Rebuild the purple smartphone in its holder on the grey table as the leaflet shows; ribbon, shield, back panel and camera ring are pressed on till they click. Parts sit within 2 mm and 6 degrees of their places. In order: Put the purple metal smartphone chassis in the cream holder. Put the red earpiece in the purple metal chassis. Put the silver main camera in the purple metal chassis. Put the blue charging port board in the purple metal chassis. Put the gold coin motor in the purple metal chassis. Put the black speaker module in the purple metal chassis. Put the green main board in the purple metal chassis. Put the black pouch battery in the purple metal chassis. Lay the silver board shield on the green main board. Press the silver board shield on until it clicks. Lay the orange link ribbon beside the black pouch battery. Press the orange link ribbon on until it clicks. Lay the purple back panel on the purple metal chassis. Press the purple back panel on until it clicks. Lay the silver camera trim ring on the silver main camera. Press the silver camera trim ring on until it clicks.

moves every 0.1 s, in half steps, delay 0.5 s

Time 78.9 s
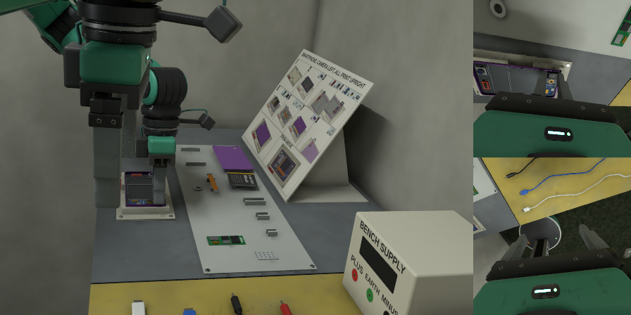C521 R477553361500600500509500400110e441508276 L473611470502599488522488403021e407543542

L498496502500500500500
L498488502
L507480495
L524476483502500500500
L546480467504500500503
L564486453506500501500
L575492444508500501500e582510429
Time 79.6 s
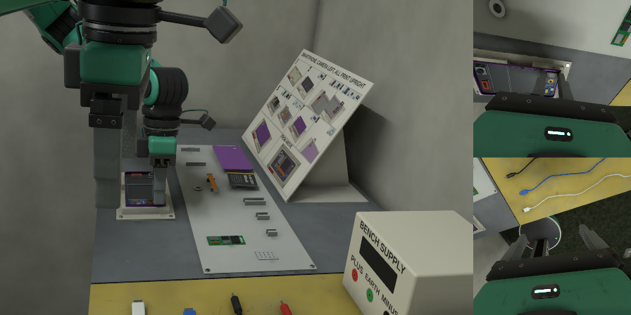C521 R477553361500600500509500400110e441508276 L473610470502599488522488403024e407543542

L581498441510500501500e588504419
L579502440510500501500
L575504444508500501500
L563506455508500501503
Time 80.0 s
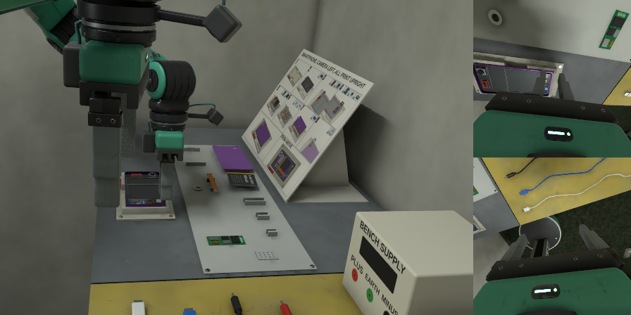C521 R477553361500600500509500400110e441508276 L480606465501599490522490403027e416545535

L548508465
L529510477502500498500
L513512489
L504512498
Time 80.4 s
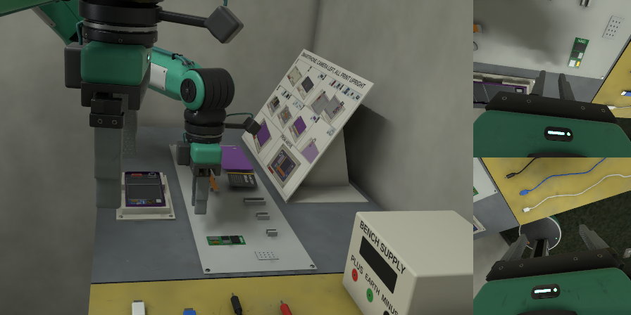C521 R477553361500600500509500400110e441508276 L499607451499600497522497402027e433545518

L500506500500500500500
L498502500
hold
hold
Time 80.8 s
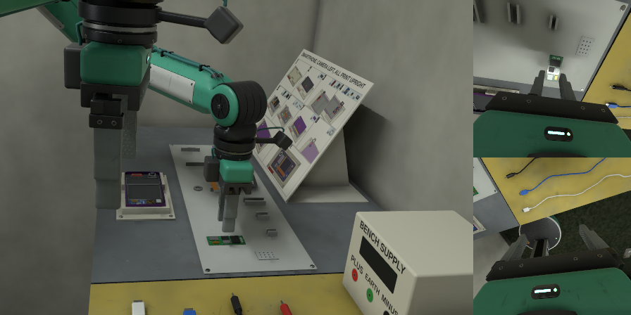C521 R477553361500600500509500400110e441508276 L506609446499600500522500402030e439545509

hold
hold
hold
L498498504
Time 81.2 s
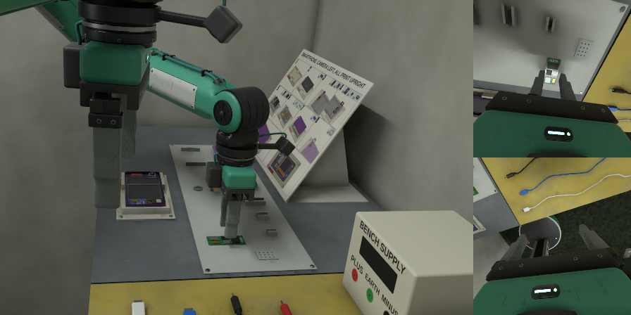C521 R477553361500600500509500400110e441508276 L507611445499600500522500402030e439545508

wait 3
L498502502
L498508502
L498514500
L498516500
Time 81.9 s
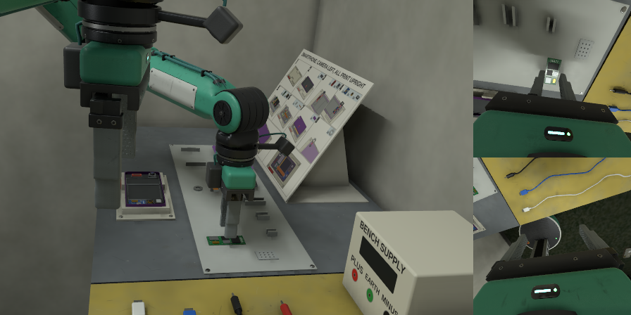C521 R477553361500600500509500400110e441508276 L507611446499600500522500402030e439545508

L498512502
L498508502
L500504502
hold
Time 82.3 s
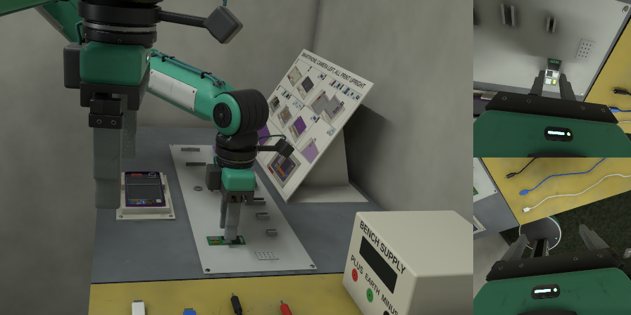C521 R477553361500600500509500400110e441508276 L507612446499600500522500402030e439546508

hold
L498498502500500500491
hold
hold
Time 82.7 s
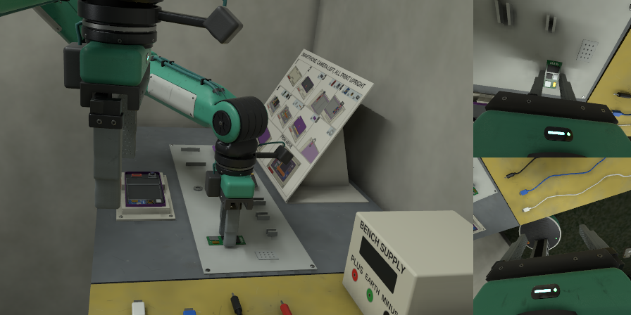C521 R477553361500600500509500400110e441508276 L507615446499600500522500402030e438546507

hold
hold
hold
L498492502
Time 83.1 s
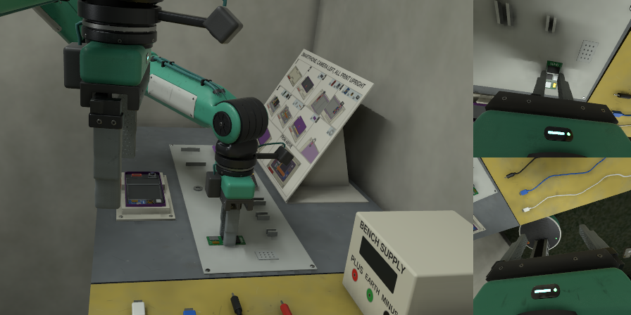C521 R477553361500600500509500400110e441508276 L507615446499600500522501402024e438546507

L496482504
L489474511
L479470522
L464472538
L448476555e467494565
L434482569e453492577
L427488576500500500500e443490582
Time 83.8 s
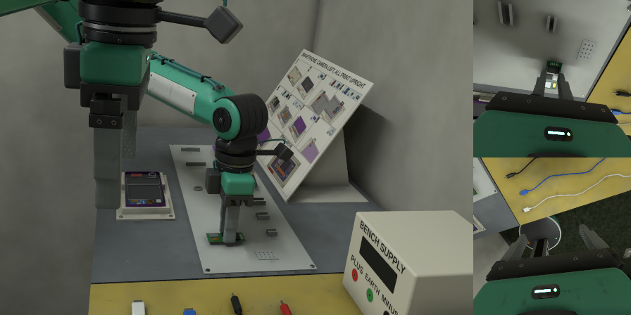C521 R477553361500600500509500400110e441508276 L506612447499600500522500402024e438546509

L425492578
L425494580
L425496580
L425500580
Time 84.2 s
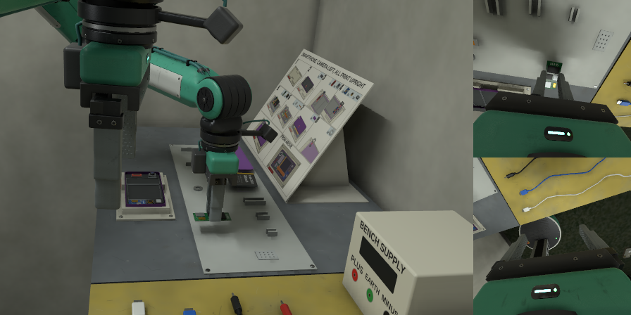C521 R477553361500600500509500400110e441508275 L496607457499600500522501402024e430545522

L429502575
L434504569
L445504556
L457504545
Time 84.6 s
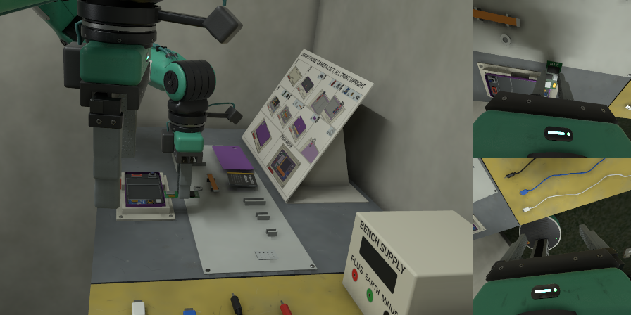C521 R477553361500600500509500400110e441508276 L480605474500600500522500402024e416541540

L468506533
L475508523
L487508513
L496508504
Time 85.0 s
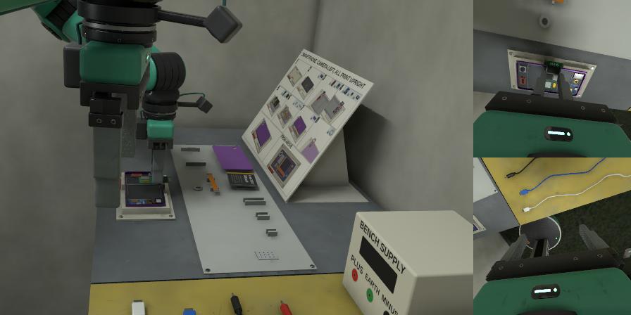C521 R477553361500600500509500400110e441508276 L467606489500600500522500402024e402535552

L498506500
hold
L498500500
hold
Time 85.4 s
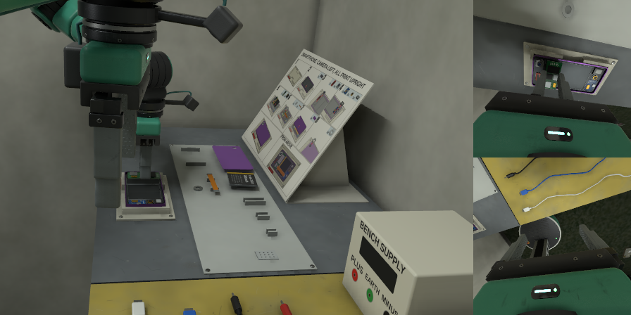C521 R477553361500600500509500400110e441508276 L462608494500600500522500402024e397532556

hold
hold
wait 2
L498498498
hold
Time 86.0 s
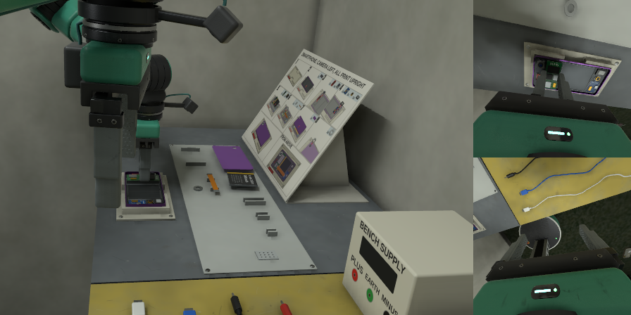C521 R477553361500600500509500400110e441508276 L462609494499600500522501402024e397532556

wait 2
L498500500
L498504500
L498508500
L500508500
L500506500
hold
L498502500
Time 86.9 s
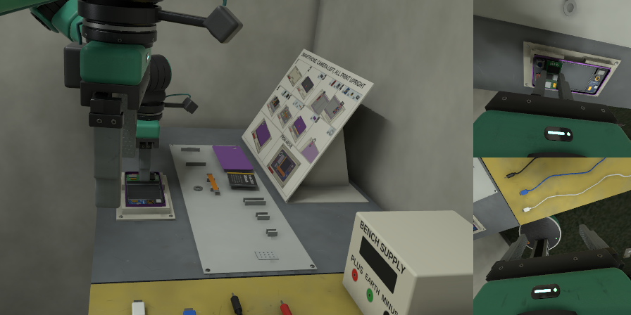C521 R477553361500600500509500400110e441508276 L462610494499600500522501402024e397532556

hold
hold
L496500500500498502500
L496496500e506496503
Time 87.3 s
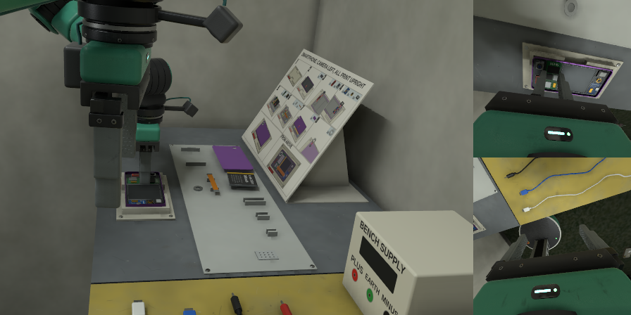C521 R477553361500600500509500400110e441508276 L462611494499600501522501402024e397533555

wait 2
L498500502
L498502502
L498502500
L498502500
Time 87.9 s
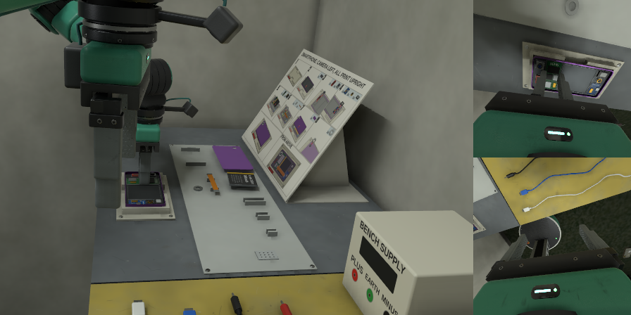C521 R477553361500600500509500400110e441508276 L462611494499600500523501403024e397532556

hold
hold
L498500498
L498496498
